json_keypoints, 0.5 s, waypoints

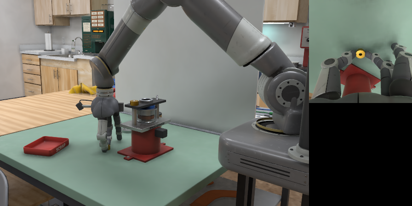R 621 133 24, 0 0 -100, 60 -80 -1, 24, tips 0 -25 176, 30 95 176, 0 22 178, -30 95 176. Camera -218 831 415, 64 -74 -22, -75 -66 1
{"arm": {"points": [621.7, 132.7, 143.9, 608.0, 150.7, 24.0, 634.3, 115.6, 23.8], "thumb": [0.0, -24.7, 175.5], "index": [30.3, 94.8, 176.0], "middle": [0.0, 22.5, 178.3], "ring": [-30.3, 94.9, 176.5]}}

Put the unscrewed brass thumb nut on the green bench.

{"arm": {"points": [621.4, 132.6, 144.3, 602.8, 157.3, 24.4, 639.3, 108.9, 24.1], "thumb": [0.0, -32.2, 175.6], "index": [30.3, 113.1, 166.3], "middle": [0.0, 31.0, 178.2], "ring": [-30.3, 114.9, 164.5]}}
